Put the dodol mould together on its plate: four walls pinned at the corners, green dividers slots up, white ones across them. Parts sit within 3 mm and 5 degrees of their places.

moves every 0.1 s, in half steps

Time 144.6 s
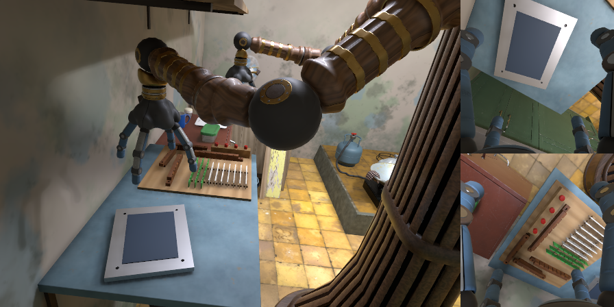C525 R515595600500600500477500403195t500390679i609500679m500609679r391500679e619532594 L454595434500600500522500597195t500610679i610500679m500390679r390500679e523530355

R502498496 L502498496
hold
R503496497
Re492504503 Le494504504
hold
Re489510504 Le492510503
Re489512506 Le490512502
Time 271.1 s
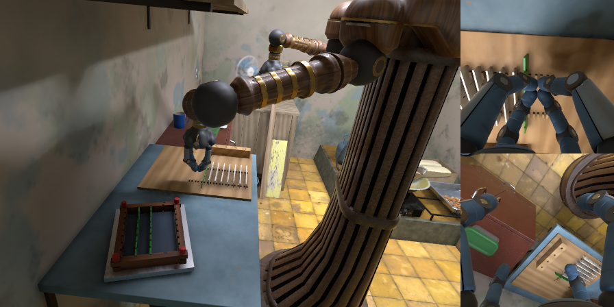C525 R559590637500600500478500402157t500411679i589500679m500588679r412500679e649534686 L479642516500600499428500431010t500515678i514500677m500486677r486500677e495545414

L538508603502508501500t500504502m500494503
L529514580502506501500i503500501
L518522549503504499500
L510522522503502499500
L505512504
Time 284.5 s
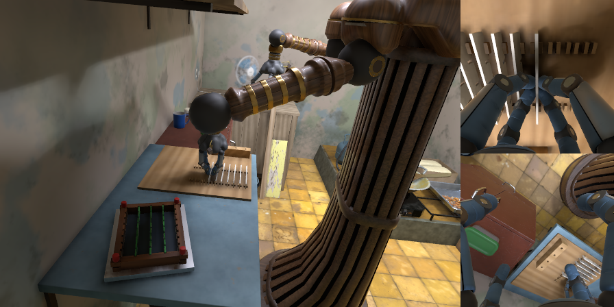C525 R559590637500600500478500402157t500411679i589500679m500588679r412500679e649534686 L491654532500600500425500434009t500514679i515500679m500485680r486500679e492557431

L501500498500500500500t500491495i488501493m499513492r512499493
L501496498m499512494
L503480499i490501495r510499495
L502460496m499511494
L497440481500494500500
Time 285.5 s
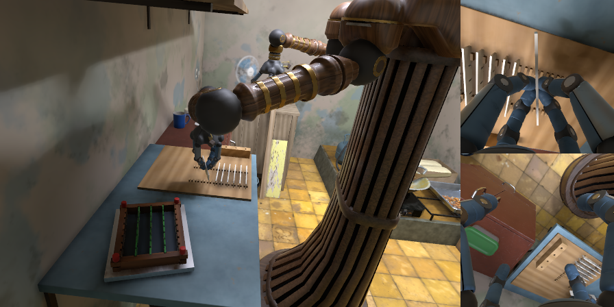C525 R559590636500600500478500402157t500411679i589500679m500588679r412500679e649534686 L484638510500600501450501413006t500513678i513499678m501487678r487501678e499549408

L466500377498448499500i490502494m498511494r510498494e560498406
L467498379498448499500e563498414
L467498379498448499500e567500420
L468500377500448500500e568498427
L468500377500446500500e567496435
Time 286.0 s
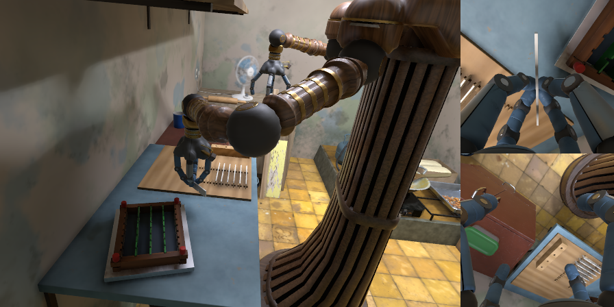C525 R559590637500600500478500402157t500411679i589500679m500588679r412500679e649534686 L475638480500600500493501400006t500513678i513499678m501487678r487501678e518549383

L468500377498446499500
L467500379497448501500i490503495
L467500379497448501500
L467498379500448500500e553496462
L467498379500448500500e546494469
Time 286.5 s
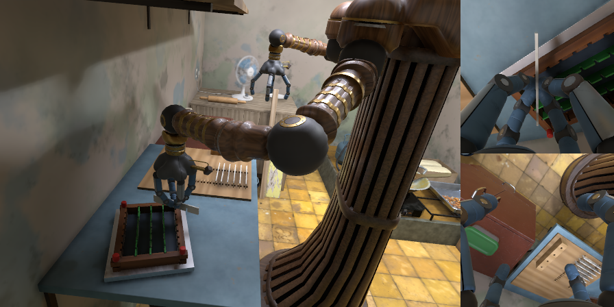C525 R559590636500600500478500402157t500411679i589500679m500588679r412500679e649534686 L466639447501600500543500410006t500513678i513500678m501487678r487501678e536549369

L467498379497448501500e543500475
L468500382497448501500e536502481
L470504392499452502500e528504486
L473510406499460502500e518508493
L484520436497474501500e509512499
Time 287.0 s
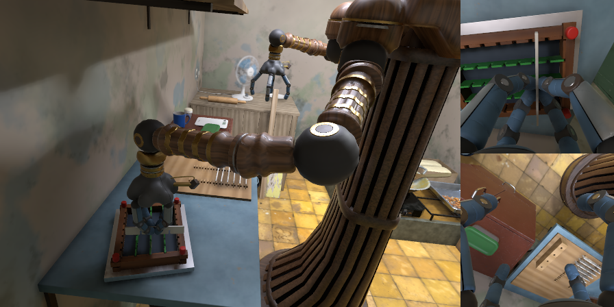C525 R559590636500600500478500402157t500411679i589500679m500588679r412500679e649534686 L456639415500600501580500440006t500513678i513500678m501487678r487501678e546549364

L494524469497486501500e501510503
L500516489i490504494m497511494e498508504
hold
hold
hold
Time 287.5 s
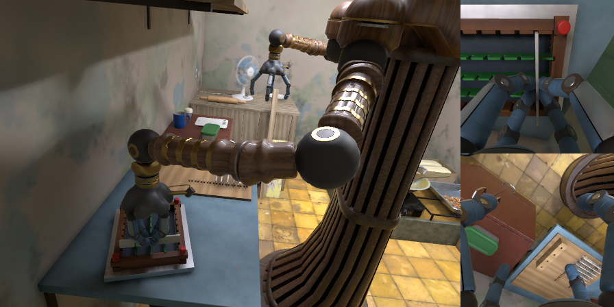C525 R559590636500600500478500402157t500411679i589500679m500588679r412500679e649534686 L455643408500600500585500448006t500513678i513500678m500487678r487501678e546551364

hold
hold
L501500503
hold
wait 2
L502502501
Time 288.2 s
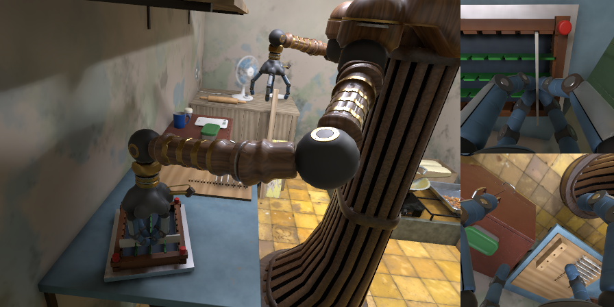C525 R559590636500600500478500402157t500411679i589500679m500588679r412500679e649534686 L455644409500600500585500448006t500513678i513500678m500487678r487501678e546551364

L502506501503502499500
L502508501
L502508501500500500500
L502508501
L503508499
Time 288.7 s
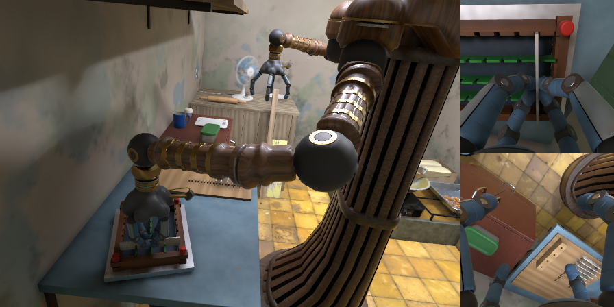C525 R559590636500600500478500402157t500411679i589500679m500588679r412500679e649534686 L455646409501600500585500447006t500513678i513500678m500487678r487501678e546553365

L503508499i490505494m497510494r510497494
L502510501
L502508501
L502506501
hold
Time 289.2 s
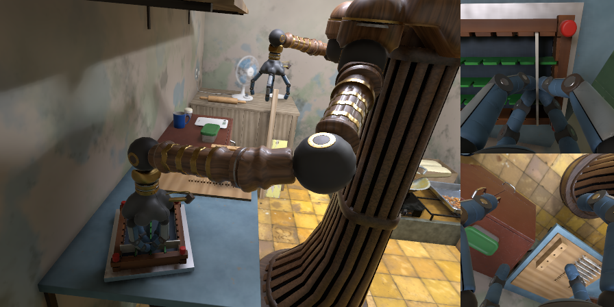C525 R559590636500600500478500402157t500411679i589500679m500588679r412500679e649534686 L455649409501600500585500447006t500513678i513500678m500487678r487501678e546554365

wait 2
Lt500496498i495503498m498505498r505498498
Lt500499500i499500500m500501500r501500500
Lt500501500i501500500m500499500r499500500
Lt500502499i501500499m500499499r499500499
Lt500502499i502501499m499498499r498500499
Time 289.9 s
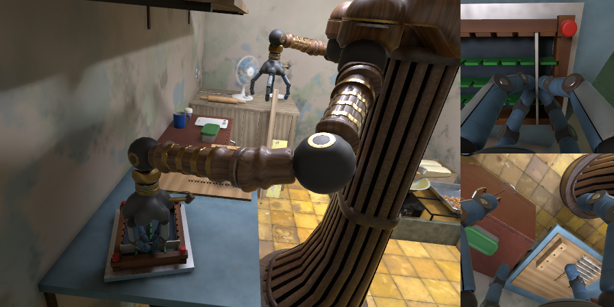C525 R559590636500600500478500402157t500411679i589500679m500588679r412500679e649534686 L455649409501600500585500447010t500515679i515499678m501485679r486501678e546554365

Lt500503500i503501500m499497500r497499500
Lt500505500i506501500m499494500r494499500
Lr495499501
Li503500501
Lt500501501m500499501
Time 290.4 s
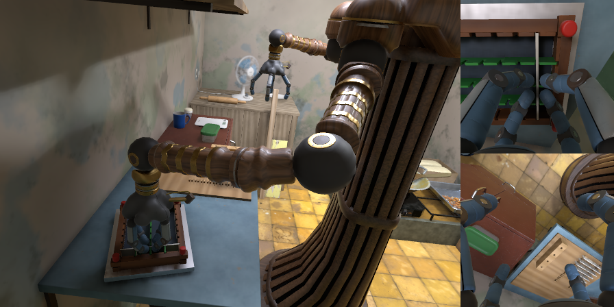C525 R559590636500600500478500402157t500411679i589500679m500588679r412500679e649534686 L455649409501600500585500447020t500520678i520500678m500480678r480500679e546554365

L503488499
L503468499
L509456519500508500500t500499499i498500499m500501499r501500499
L520458554500524500500t500495498i493500497m500506497r506500497e488474497
L531472585500536500500t500498500i498500500m500502500r501500500e480476502
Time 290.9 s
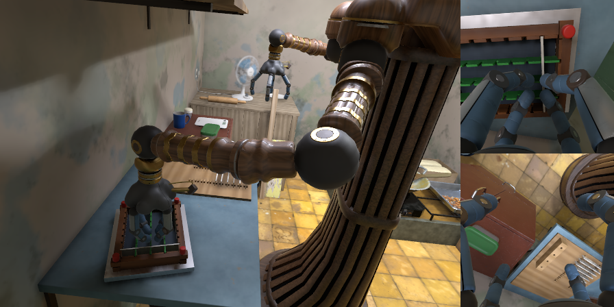C525 R559590636500600500478500402157t500411679i589500679m500588679r412500679e649534686 L457641414500600500580500440018t500519678i519500678m500481678r482500678e546550364

L538486605500544500500t500498499i497500499m500503499r502500499
L540494615500550500500t500496498i495500497m500506497r505500497
L542498616500552500500t500501501i501500501m500499501r499500501
L544500617501550498500e448498530
L542498616501550498500t500503502e441496536
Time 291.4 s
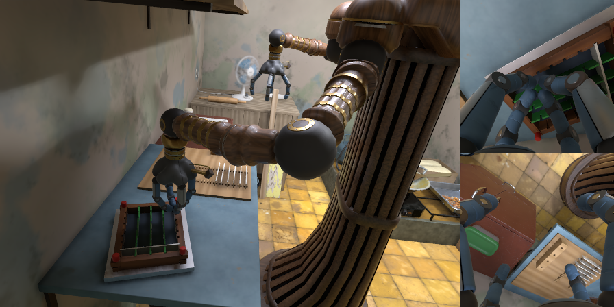C525 R559590636500600500478500402157t500411679i589500679m500588679r412500679e649534686 L467640445500600500545500411014t500517679i517500678m500484678r483500678e536549369

L540498615500550500500e439498541
L542500616502550501500
L542500616503550499500
L543498614501550498500
L541498613500550500500e427498569
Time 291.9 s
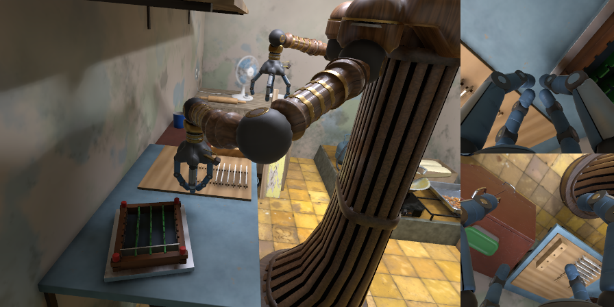C525 R559590636500600500478500402157t500411679i589500679m500588679r412500679e649534686 L477640474500600500503500400017t500518679i518500679m500482679r482500678e518550383

L541500613502550501500
L543498614503550499500
L543498614503550499500
L541498613500550500500e436502599
L541500613500550500500e439500607
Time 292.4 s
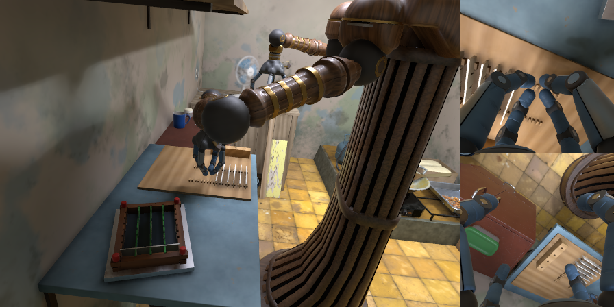C525 R559590637500600500478500402157t500411679i589500679m500588679r412500679e649534686 L489640509500600499452499412017t500518679i518500679m500482679r482500678e500551407

L539506606502548501500e450502602
L536518594503542499500
L526526567503530499500
L517530538502516501500
L508524512502508501500
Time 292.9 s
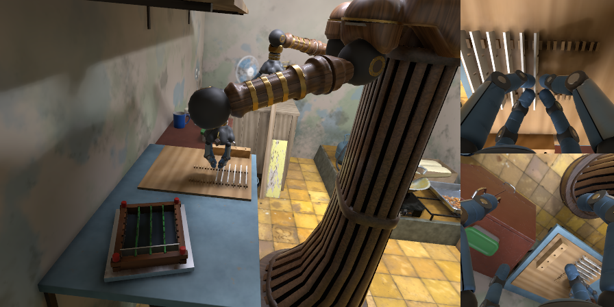C525 R559590637500600500478500402157t500411679i589500679m500588679r412500679e649534686 L497644530500600499426500432017t500518679i518500679m500482679r482500678e491553429

L502510501
hold
hold
hold
hold
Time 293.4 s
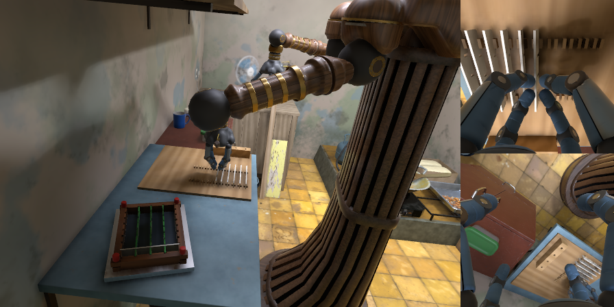C525 R559590637500600500478500402157t500411679i589500679m500588679r412500679e649534686 L497647531500600500425500434017t500518679i518500679m500482679r482500678e491554430

L502500496
L502500494
hold
hold
hold
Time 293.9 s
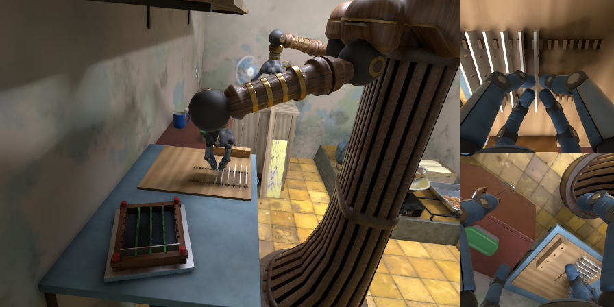C525 R559590637500600500478500402157t500411679i589500679m500588679r412500679e649534686 L498647531500600500425500434017t500518679i518500679m500482679r482500678e491554429

L503514497
L505530498
L501534498
L496528498t500497500i497500500m500503500r502500500
L497516497t500494500i495500500m500505500r504500500
